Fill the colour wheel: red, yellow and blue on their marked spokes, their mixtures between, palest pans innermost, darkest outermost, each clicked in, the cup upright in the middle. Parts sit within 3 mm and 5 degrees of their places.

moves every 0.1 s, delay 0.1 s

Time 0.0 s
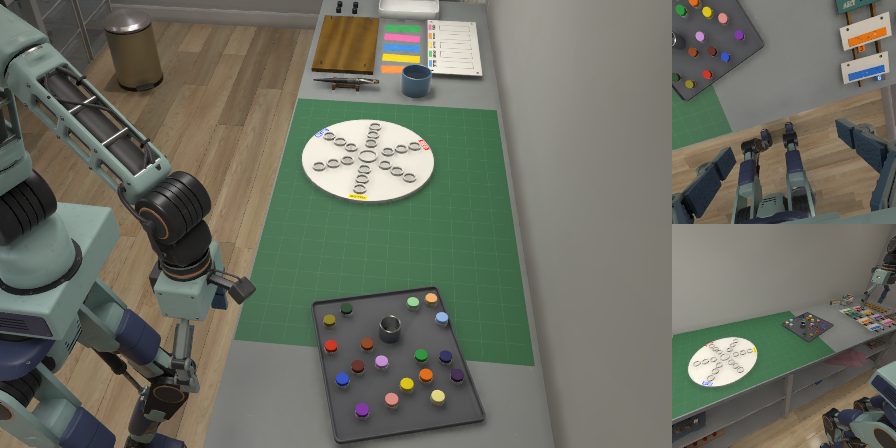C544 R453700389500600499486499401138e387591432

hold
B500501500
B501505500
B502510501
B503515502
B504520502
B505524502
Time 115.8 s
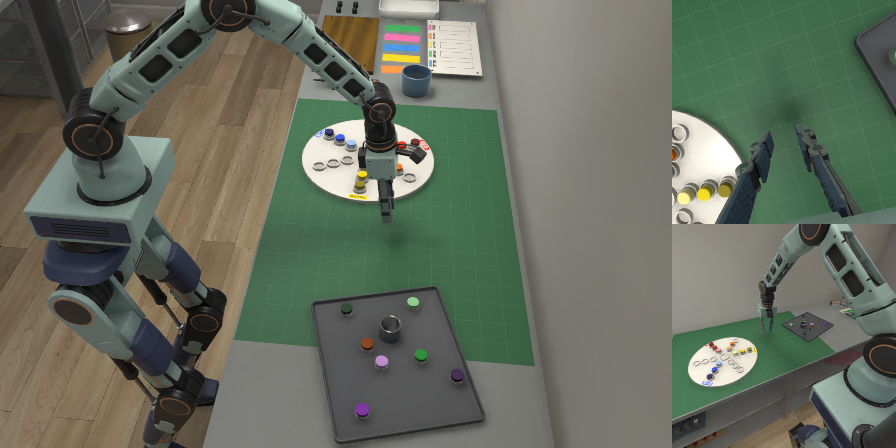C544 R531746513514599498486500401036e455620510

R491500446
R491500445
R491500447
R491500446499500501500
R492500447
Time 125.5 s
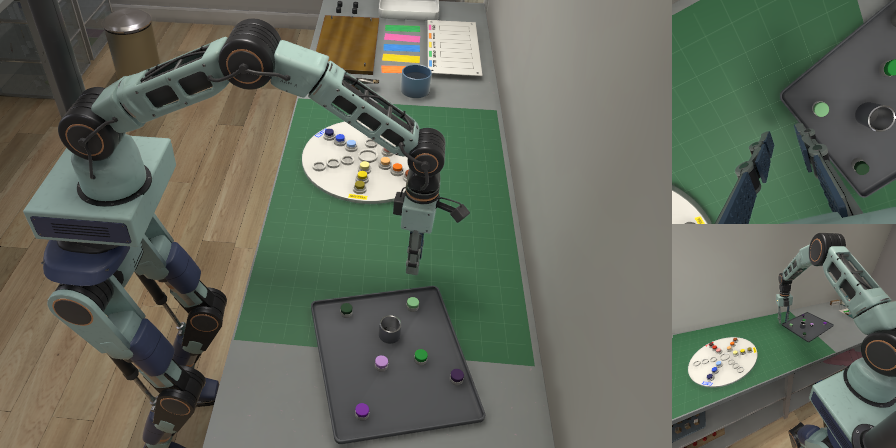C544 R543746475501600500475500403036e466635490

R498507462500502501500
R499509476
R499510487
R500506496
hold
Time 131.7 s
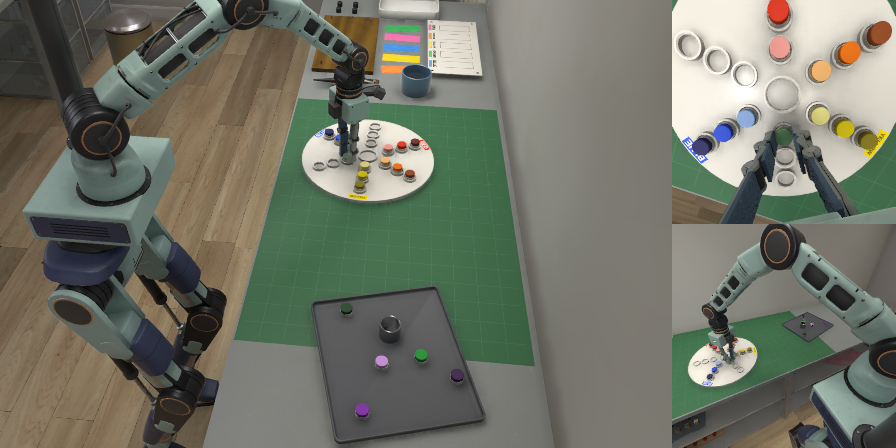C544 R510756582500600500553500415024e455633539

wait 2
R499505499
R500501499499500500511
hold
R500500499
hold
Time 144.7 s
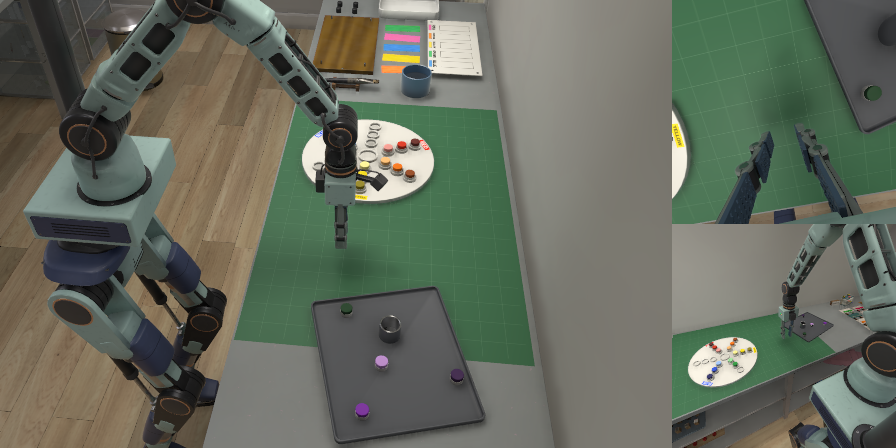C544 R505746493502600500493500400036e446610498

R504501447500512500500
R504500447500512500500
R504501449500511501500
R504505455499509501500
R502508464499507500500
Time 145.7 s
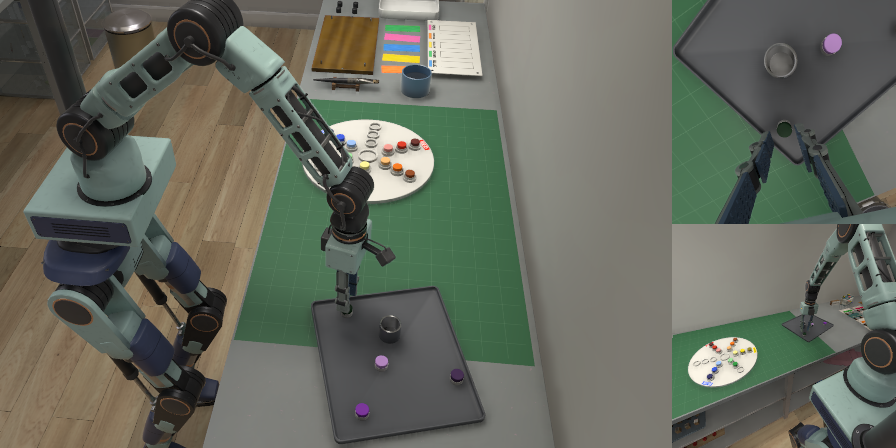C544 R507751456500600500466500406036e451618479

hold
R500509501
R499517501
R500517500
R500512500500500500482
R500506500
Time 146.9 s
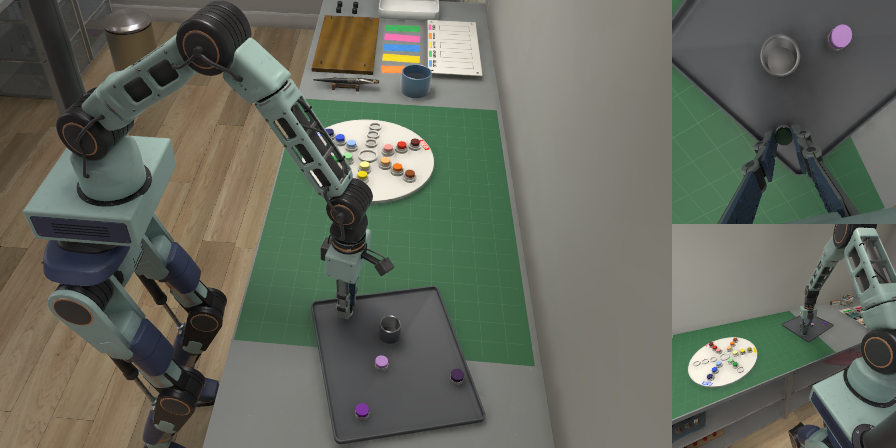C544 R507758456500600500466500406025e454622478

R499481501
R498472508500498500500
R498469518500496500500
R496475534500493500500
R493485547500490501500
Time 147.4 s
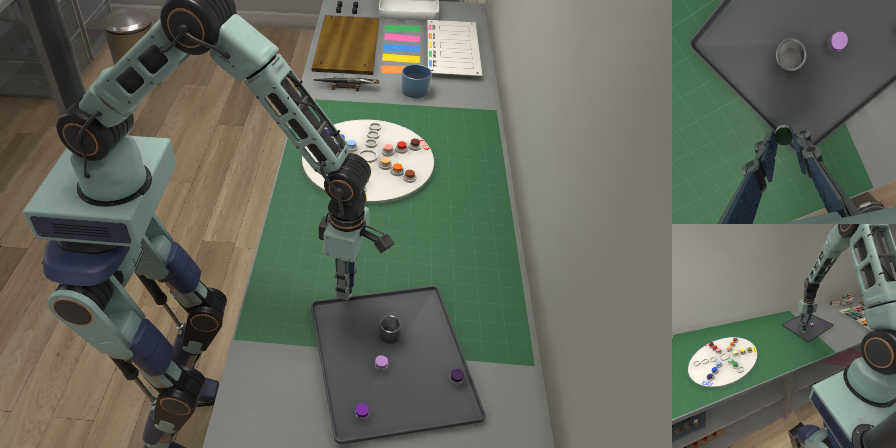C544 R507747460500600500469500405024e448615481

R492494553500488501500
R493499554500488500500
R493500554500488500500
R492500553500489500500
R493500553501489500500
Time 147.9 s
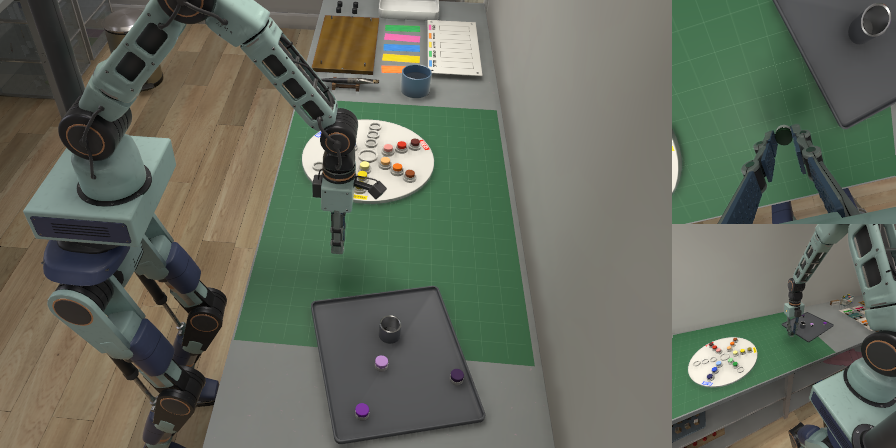C544 R503743490500600499492499400024e444608494

R492500554501488501500
R492500554501488501500
R492500555500488500500
R492500554500488500500
R492500553501488500500
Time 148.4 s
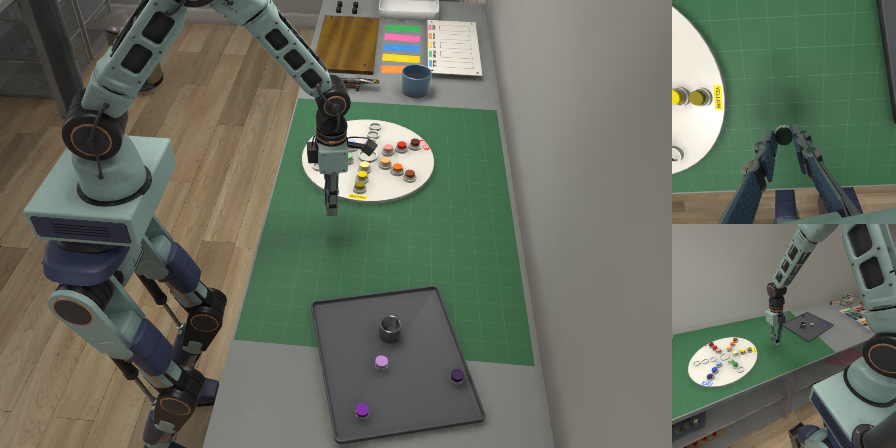C544 R499743520500600499514499401024e442607507

R492500554501488500500
R493500554500489500500
R493500554501489500500
R493500553501488500500
R492501553501488500500
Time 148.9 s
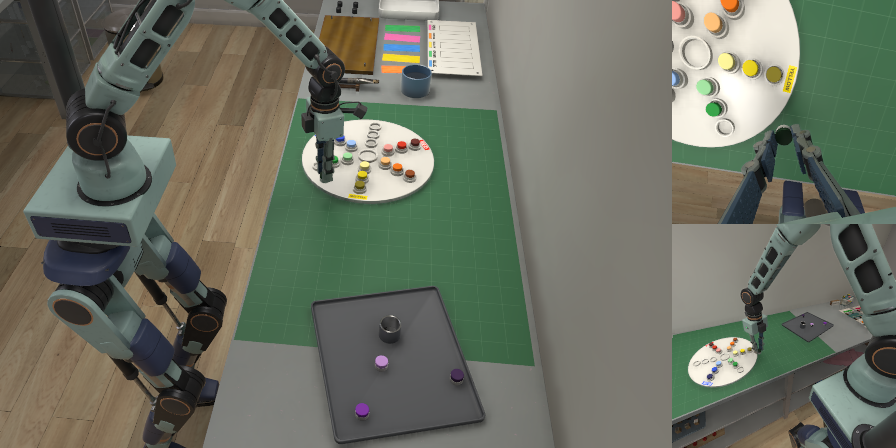C544 R495743550500600500536500407024e442609519

R492502552500489500500
R494506545500490500500
R495510537501492499500
R497511522501495499500
R499510510
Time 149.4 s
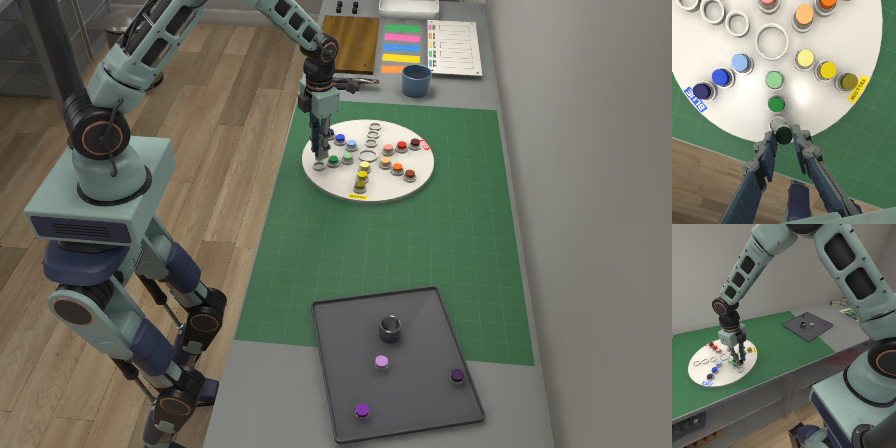C544 R492746574500600500552500415024e444615532

R500507503
hold
hold
hold
hold
R499507500
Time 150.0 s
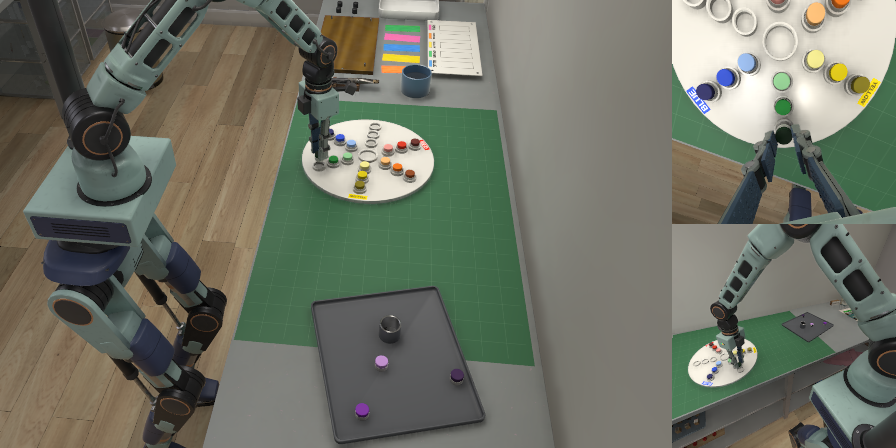C544 R492748576500600500553500415024e445617534

R498515500
R499515500
R500510500
R500507499
R500507500
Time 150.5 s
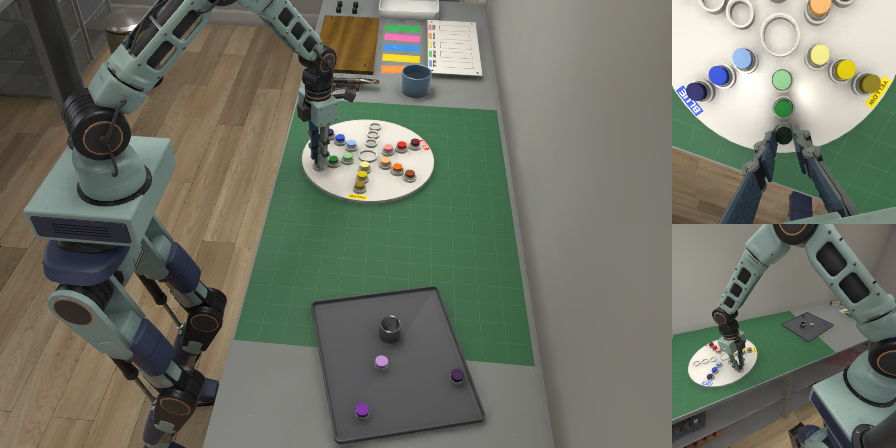C544 R491754576500600500553500415024e446620535

R500508500
R500510500
hold
hold
R500505500
R500501500500500501511
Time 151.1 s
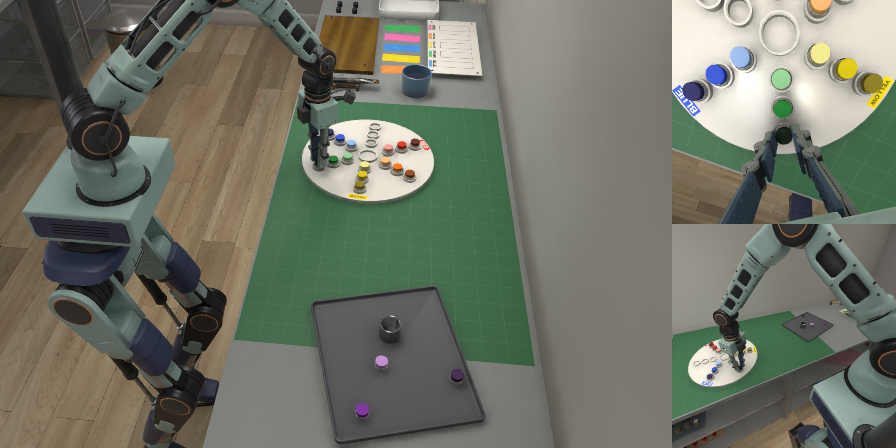C544 R491755575501600500553500415024e447620536

R500500500
hold
hold
hold
hold
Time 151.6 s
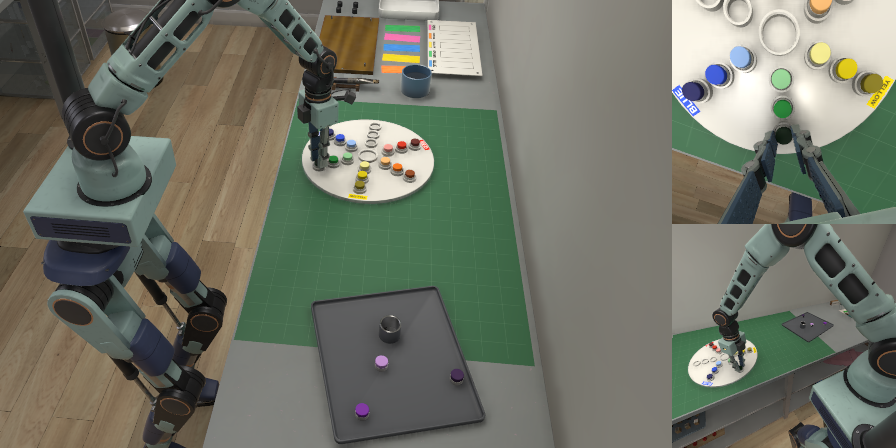C544 R491755575500600500553500415024e447620536

R500499500
hold
R500498500
R500491499
R501483495500501500500
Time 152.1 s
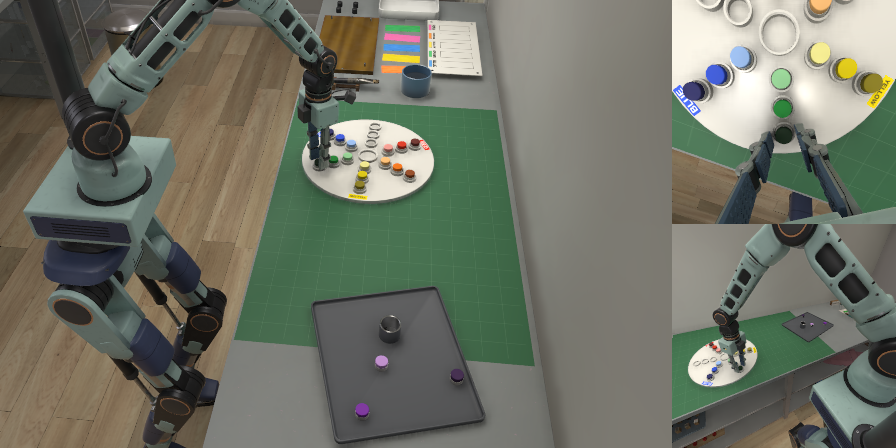C544 R491754575500600500553500415036e447620535

R504481482500503500500
R508484467500506500500
R510490455500509500500
R511496448500511499500
R513499445500511499500
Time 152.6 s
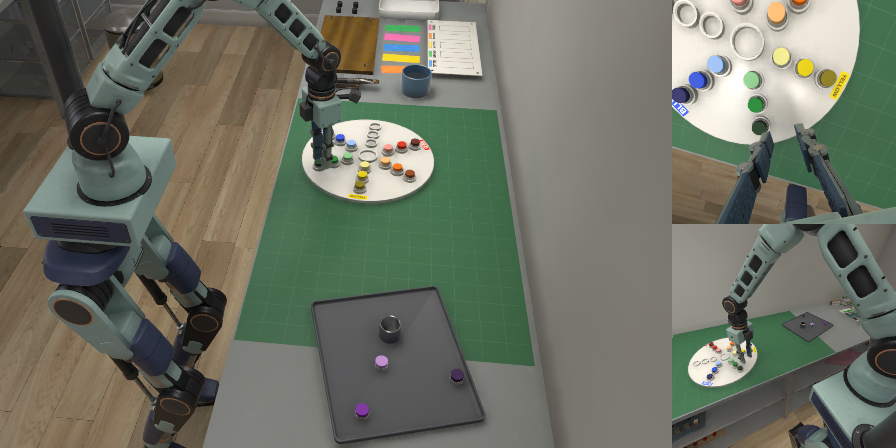C544 R494746562500600500545500411036e444613527

R513500444500511500500
R512500445500511500500
R512500445500511500500
R513500445499511500500
R513500445499511499500
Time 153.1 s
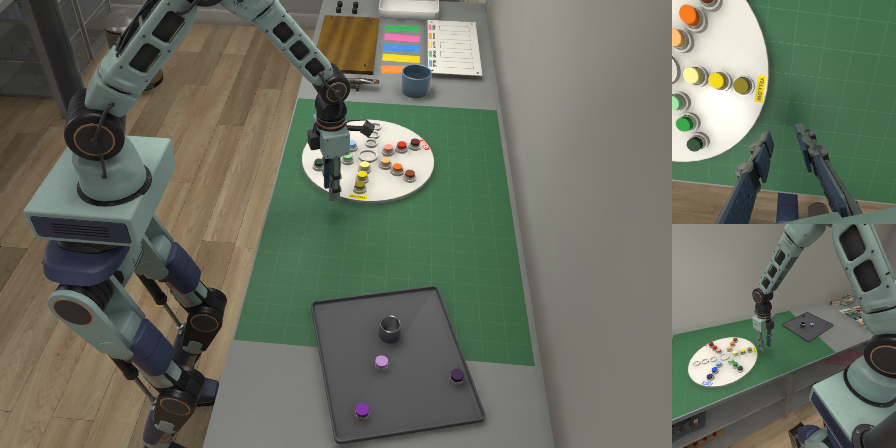C544 R500746532501600501526501403036e445610512

R512500446500511499500
R512500445500511500500
R512501446500510500500
R513500447499510499500
R512500445499511499500
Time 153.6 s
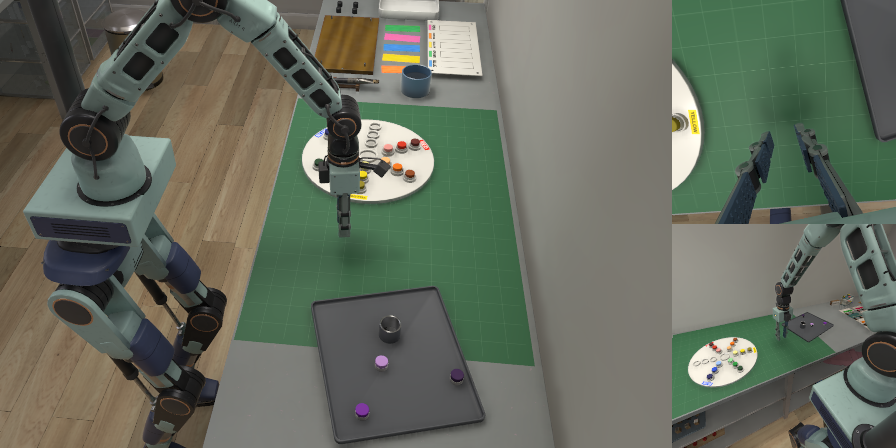C544 R507746502502600501505501400036e447610499

R512500444500511499500
R512500445500511499500
R513500446499511499500
R512501446499511500500
R512500446500510500500
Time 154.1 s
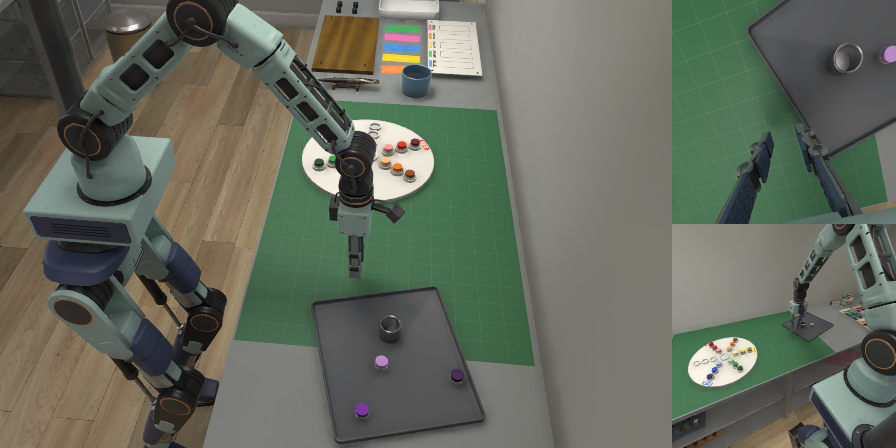C544 R513746471503600500484500401036e450615486

R512500445500510499500
R513500444499511499500
R513501447499511499500
R512502447499511499500
R510505453499509499500
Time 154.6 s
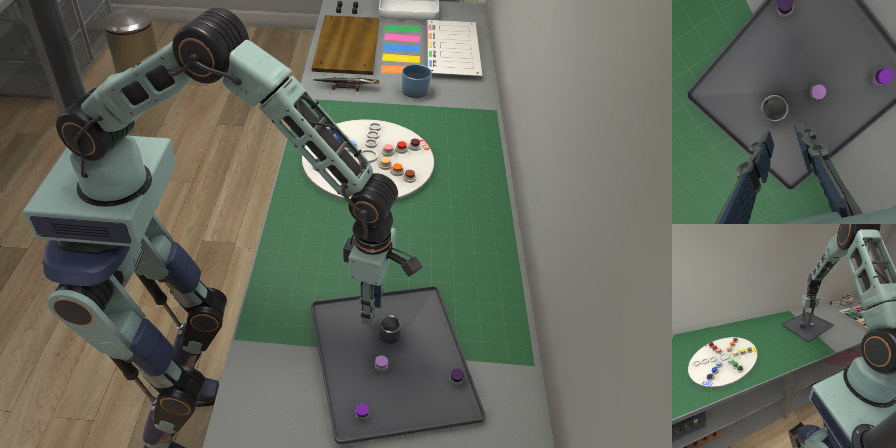C544 R520746441503600499465500406036e454624473

R509507462499507499500
R506509477500505499500
R503509488
R501506496
R500502500499500500500
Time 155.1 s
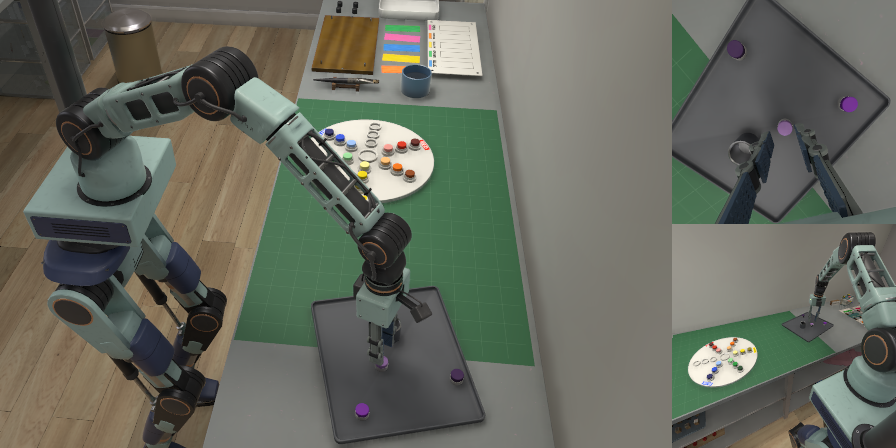C544 R523750424504600499454501411036e457634464

hold
hold
R500509500
R501518500
R501519500
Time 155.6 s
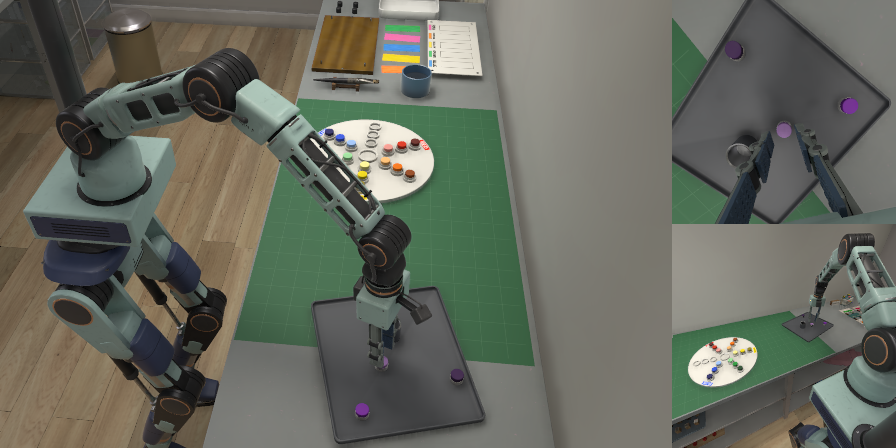C544 R523752424504600498454500411036e457635464

R500513499500500500482
R500506499
R500503500
hold
hold
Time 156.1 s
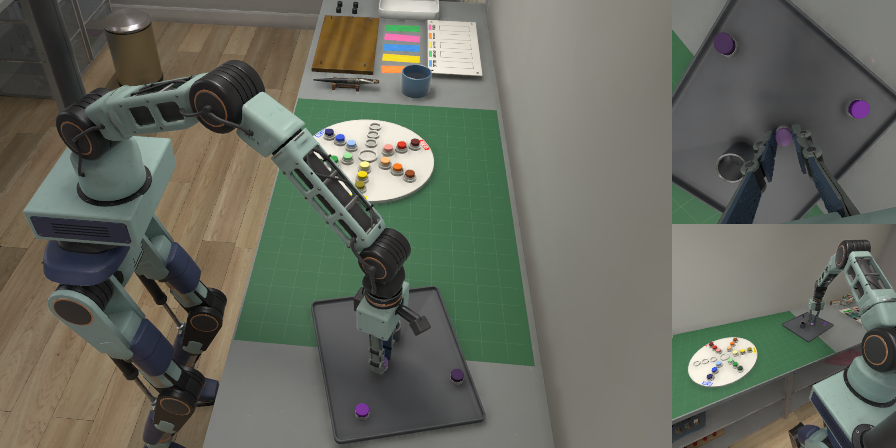C544 R523758423504600498454500411025e459638463

hold
hold
R500492500500500500490
R500482502
R500471508500499500500
R500468517500497500500
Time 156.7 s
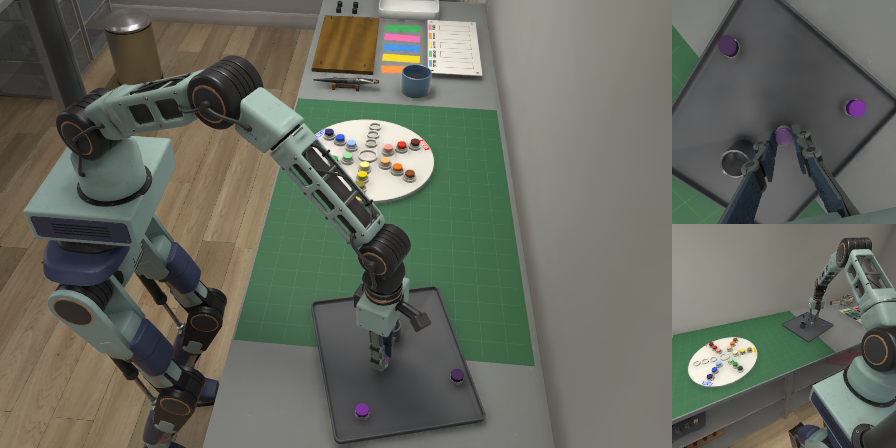C544 R524754424504600498454500411024e458636464

R501474533500494500500
R500485546500492501500
R501494552500491501500
R501498553500490500500
R500500553500490500500
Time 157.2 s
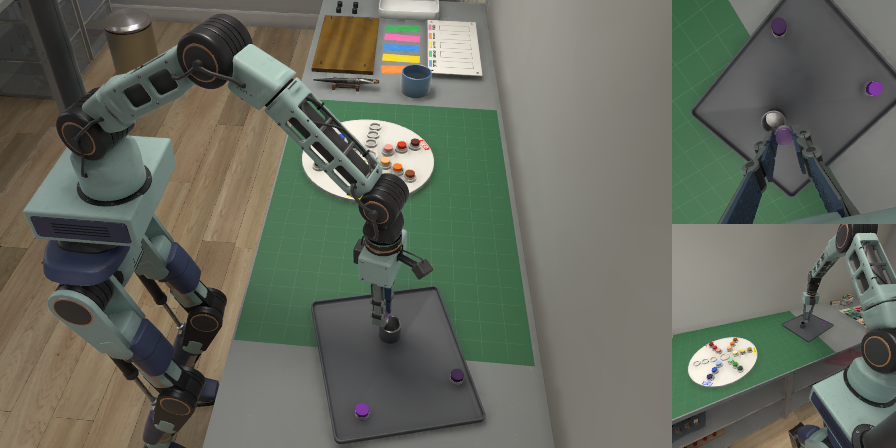C544 R524743443504600498464500407024e454624475

R500500555501490500500
R500500553501491501500
R500500553501491501500
R501500553500490500500
R501500553500490500500
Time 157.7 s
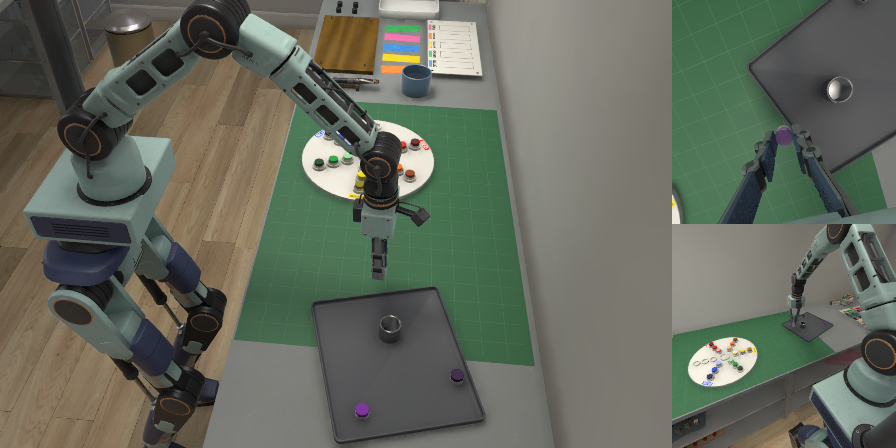C544 R524743472504600499482500402024e454619487

R500499555501490500500
R500500554501491500500
R500500552500491500500
R500500553500490500500
R500500554500490500500
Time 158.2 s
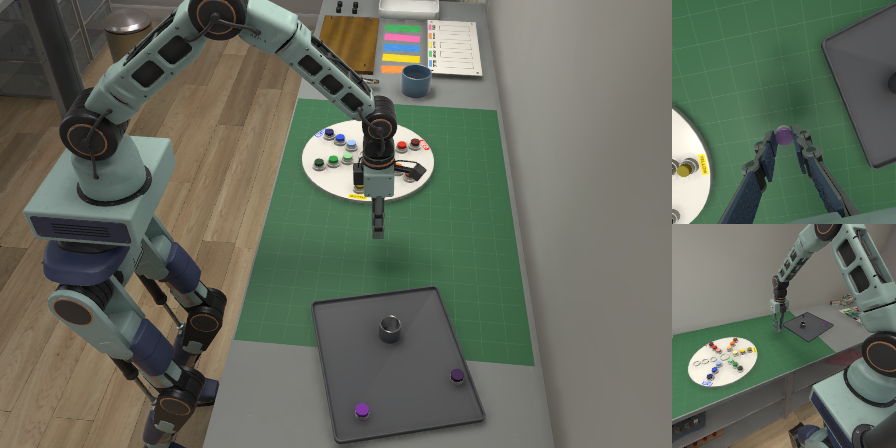C544 R525743502505600500500500400024e454617500

R501500554501490500500
R501500553501491500500
R500500552500491500500
R500500554500490500500
R500500554500490499500
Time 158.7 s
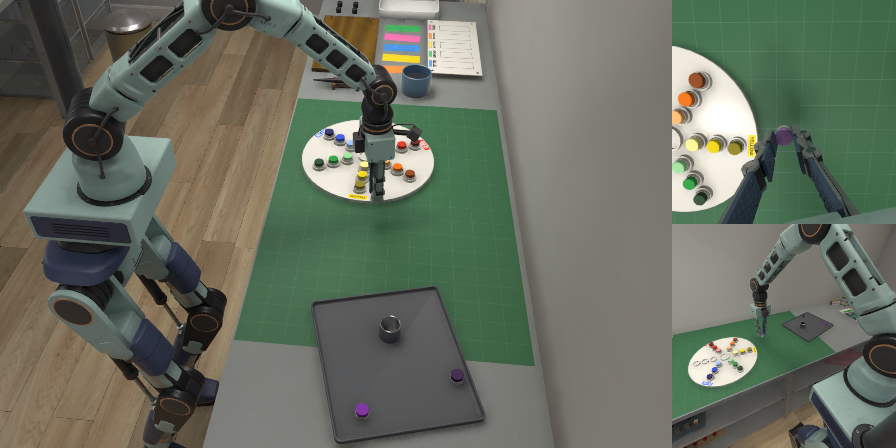C544 R525743531504600501519500402024e455620513

R501500554501490499500
R500500553501490500500
R500500553500491500500
R501500554500491500500
R501500553501490500500
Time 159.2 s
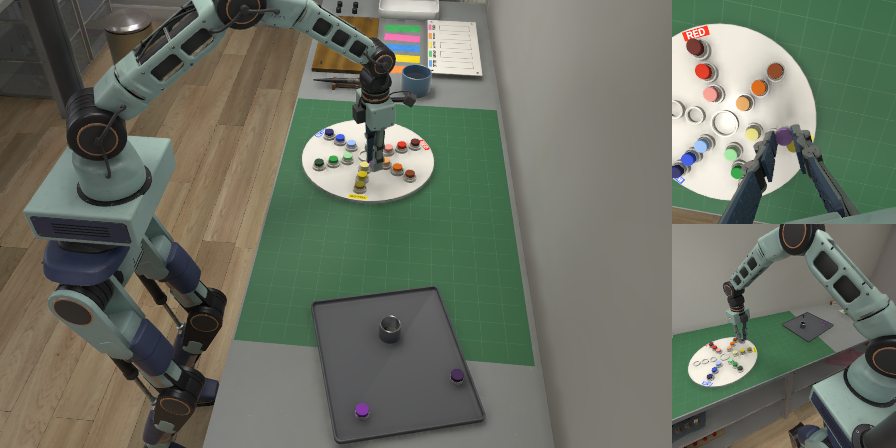C544 R526743561504600502537500407024e456626526

R501501553501490499500
R501501553501491499500
R501502552500491500500
R501506545500492500500
R500511536501493499500
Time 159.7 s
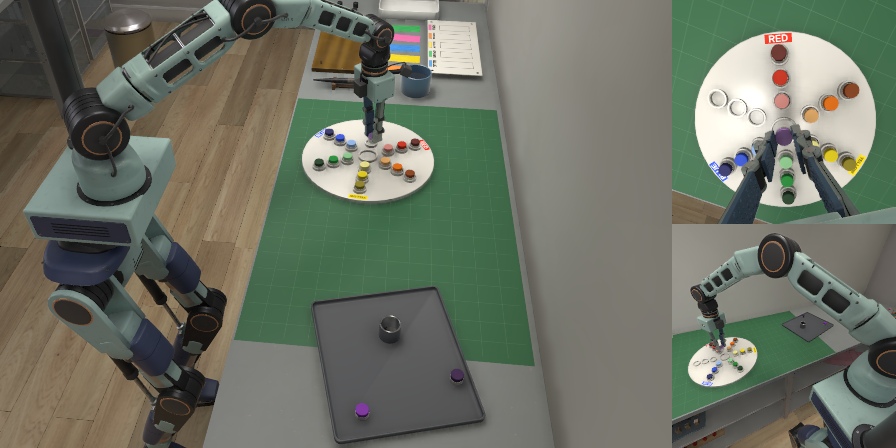C544 R526743590504600502553500415024e458640541

R500511522501496499500
R500510510
R500506503501499500500
hold
R501499499500500500500
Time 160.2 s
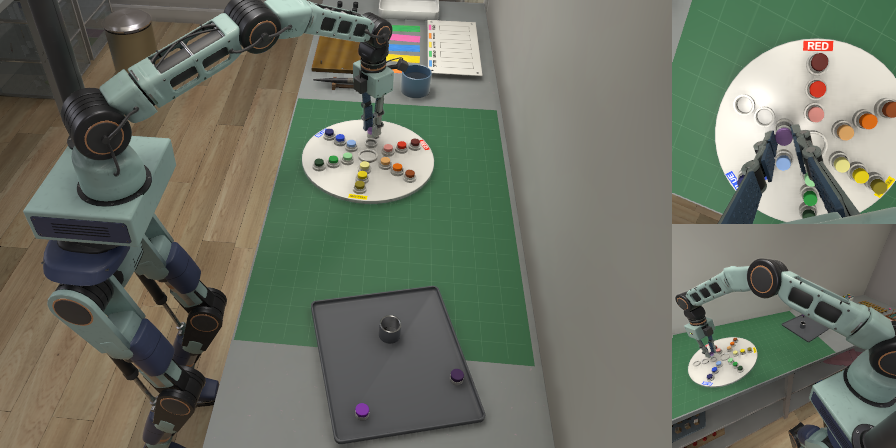C544 R526748601504600503559500419024e459650547

R501500500
hold
R499501500
R499507500
R498514500
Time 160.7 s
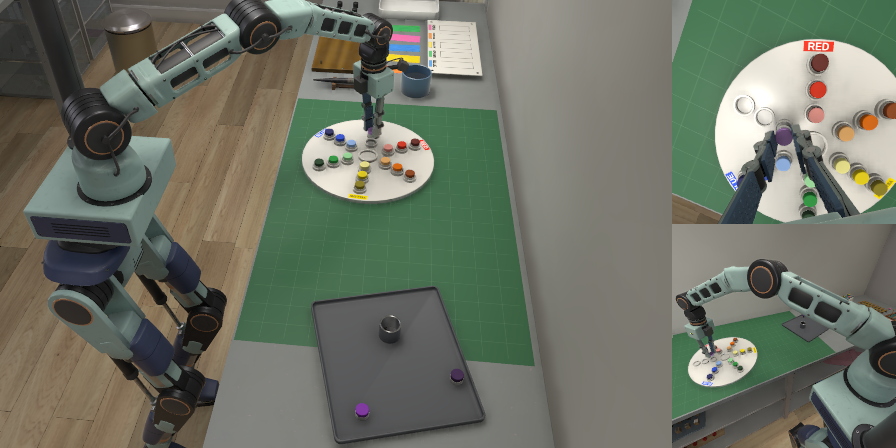C544 R526749601504600503559500419024e459650547

R499514500
R500509500
R500507500
R500507500
R500506500
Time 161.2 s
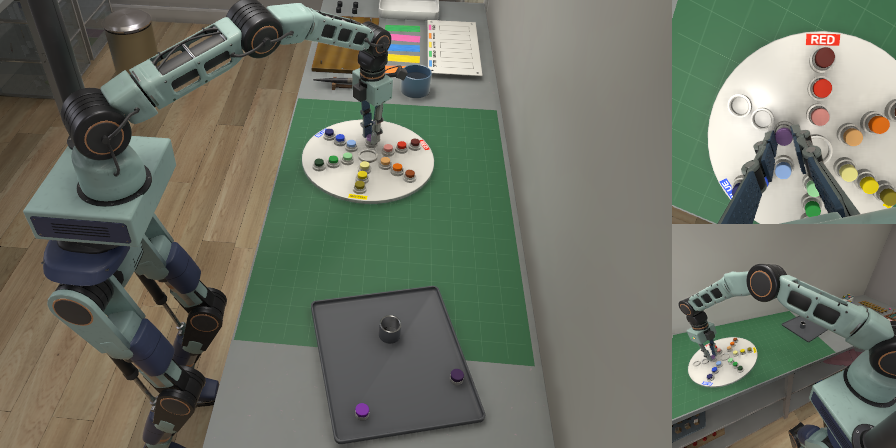C544 R526754601504600503559500419024e460653548

R499506500
R499508500
R499510500
R499511500
hold
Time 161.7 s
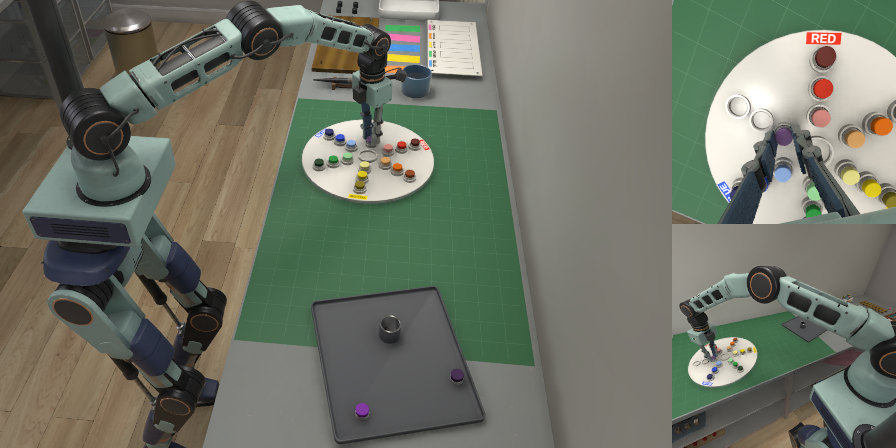C544 R526755601504600503559500419024e460654548

hold
R499506500
R499502500500500500511
R499501500
hold
hold
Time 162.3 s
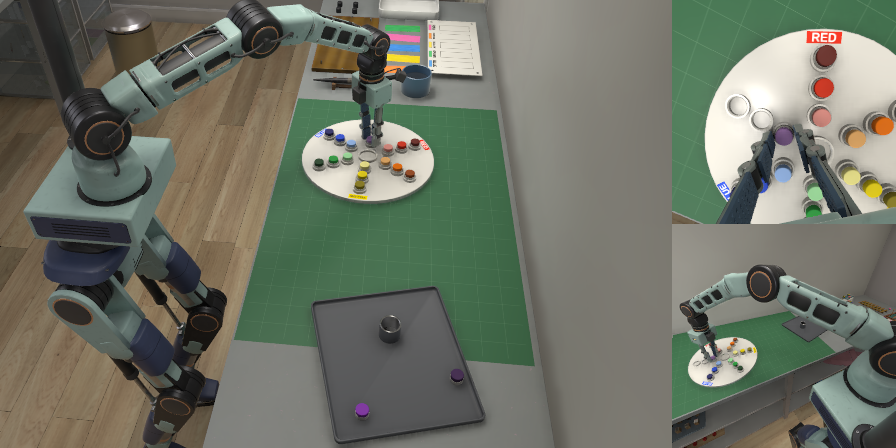C544 R526756601504600503559500419035e460653548

R500497500
R500490499
R500482496500501500500
R499479482500503500500
R499481467500506500500
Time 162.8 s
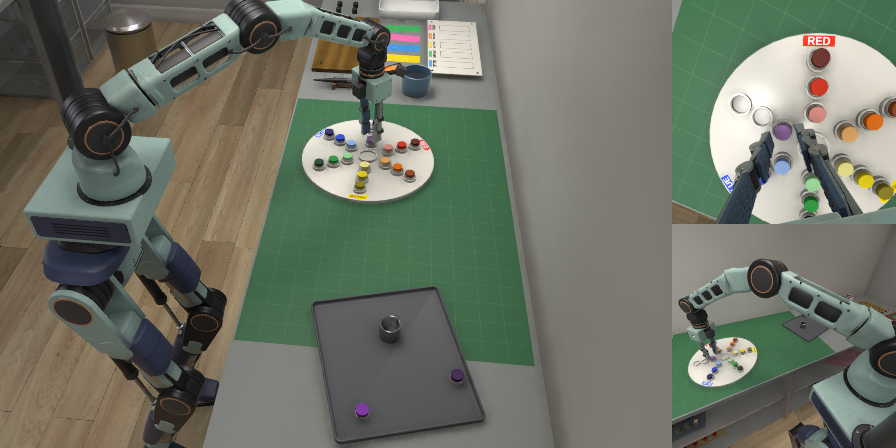C544 R526751600504600503558500418036e459650547

R498488453500508500500
R497495447500509500500
R497498445500510501500e498473469
R497499445500510501500e498477470
R497500444499510500500e497479472
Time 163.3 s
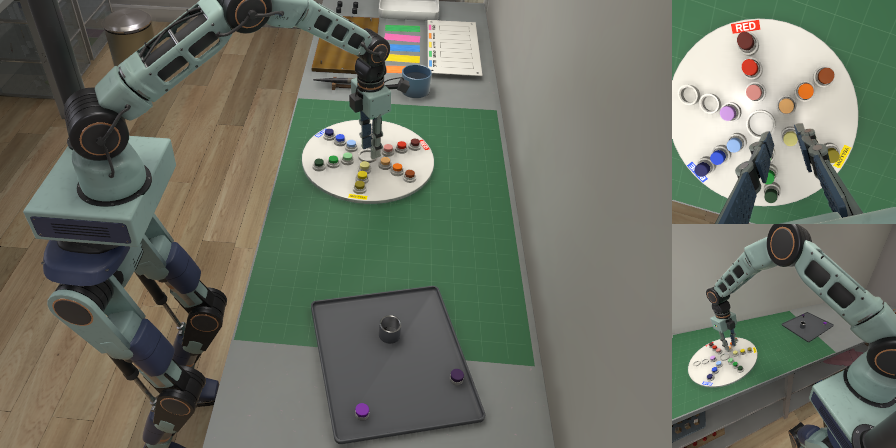C544 R524746573505600503544500410036e457631533

R497500444499510500500e496481474
R497500445500510500500
R497500443500510500500
R497500445500510500500
R497500444499510500500
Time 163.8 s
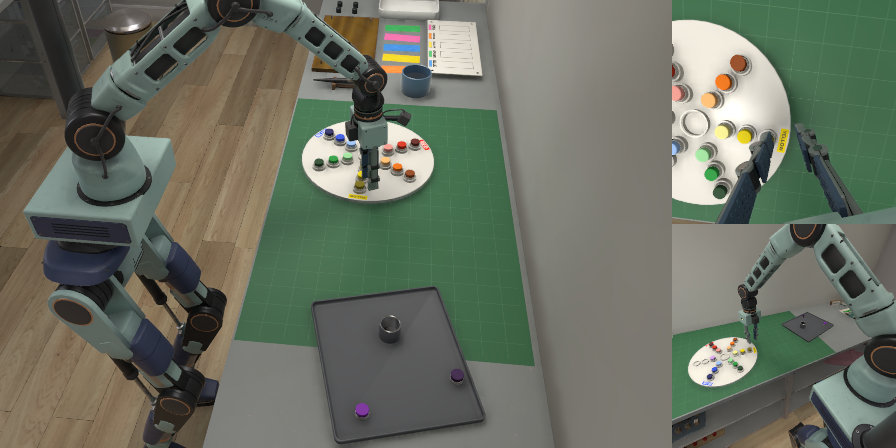C544 R522746542507600502526500403036e455621518

R497500445499510500500
R497500445500510500500
R497500445500509500500
R497500445499509500500
R498500445499510500500
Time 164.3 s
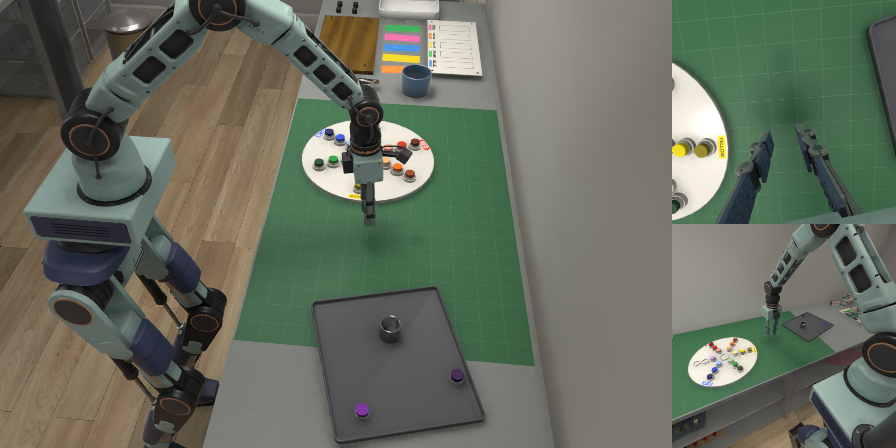C544 R520746511507600501507500400036e452616504

R497500445500510500500
R497501444500510500500
R497500445500510499500
R497500445499510499500
R497500444499510500500
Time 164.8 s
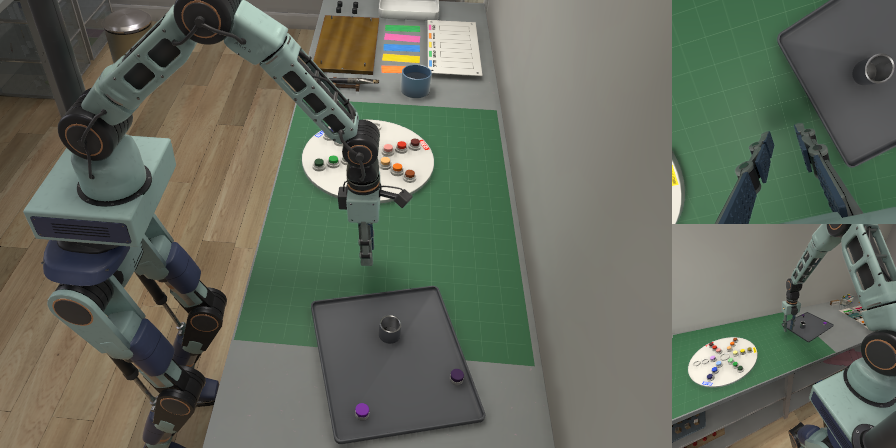C544 R518746480508600499488500401036e451615491

R498500445500510500500
R497500445500510500500
R497500444499510499500
R497500446499509499500
R497500445500509500500
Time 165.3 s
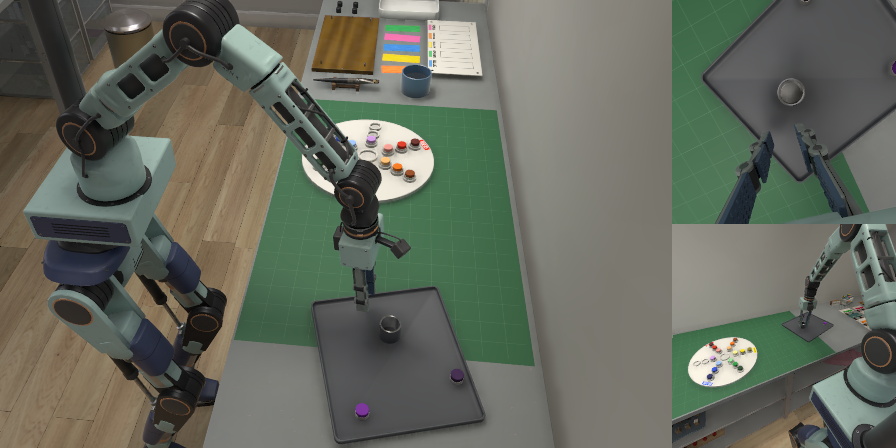C544 R516746450508600497470500405036e450617477

R497500444500510500500
R497501444499510499500
R498500445499510499500
R497500445499510499500
R497502444499510499500
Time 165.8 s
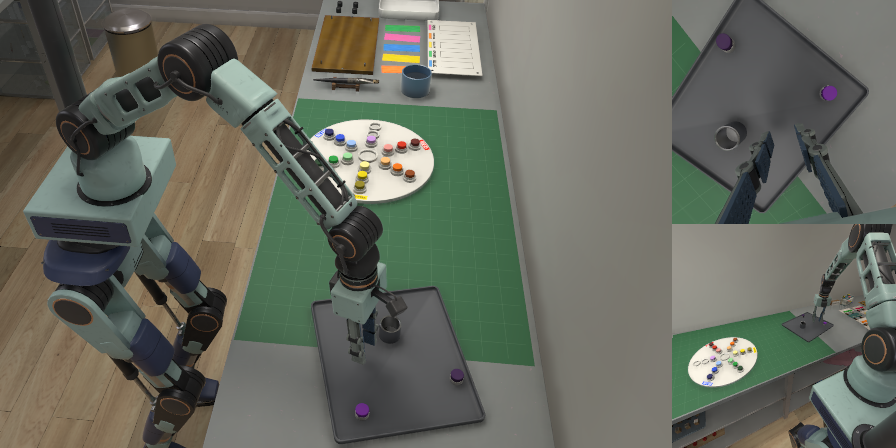C544 R514746419508600496452500412036e449624464

R498505453499508499500
R498507462499507500500
R499509476
R500509487500502499500
R500506496
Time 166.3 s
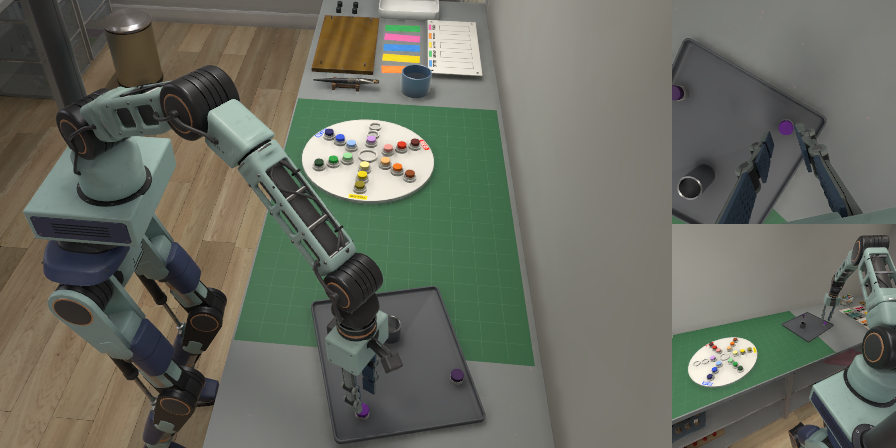C544 R513749399508600494442500419036e450635453

hold
R500500501499500500500
hold
R500501500
R500509500
